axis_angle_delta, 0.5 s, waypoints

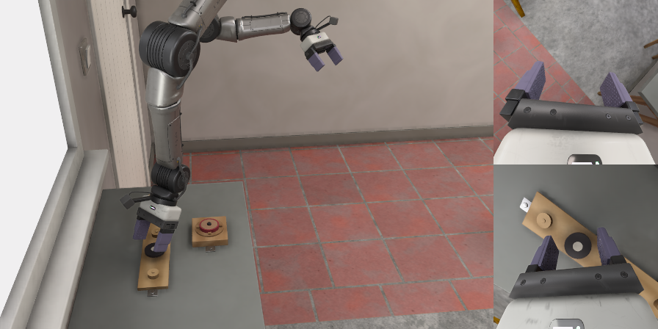R -262 -512 59, -35 -35 -87, -71 71 0, 66. L 314 132 265, 47 -60 -64, -75 -65 6, 94. Base. Camera -108 -1610 911, 7 86 -51, 100 -9 -1

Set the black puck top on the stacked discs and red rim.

right position: 0.1 0.0 -1.8
left position: 0.0 0.0 0.0
